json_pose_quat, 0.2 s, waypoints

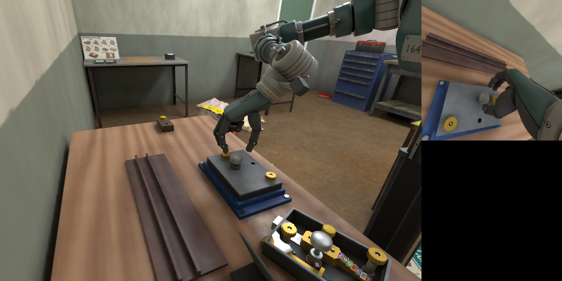R 510 -16 105, 0 0 -100, 99 -17 0, 42, tips 15 18 124, 24 75 125, 6 75 125, -10 40 66, -22 39 59. Base. Camera 667 450 361, -17 -88 -45, -98 17 4
{"arm": {"position": [0.510, -0.016, 0.105], "rotation": [0.001, -0.764, -0.645, -0.002], "gripper": 0.042, "thumb": [0.015, 0.018, 0.124], "index": [0.024, 0.075, 0.125], "middle": [0.006, 0.075, 0.125], "ring": [-0.010, 0.040, 0.066], "little": [-0.022, 0.039, 0.059]}, "base": [0.000, 0.000, 0.000]}

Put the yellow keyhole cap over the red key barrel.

{"arm": {"position": [0.510, -0.016, 0.104], "gripper": 0.069, "thumb": [0.015, -0.012, 0.123], "index": [0.016, 0.105, 0.124], "middle": [0.006, 0.044, 0.077], "little": [-0.021, 0.039, 0.059]}}
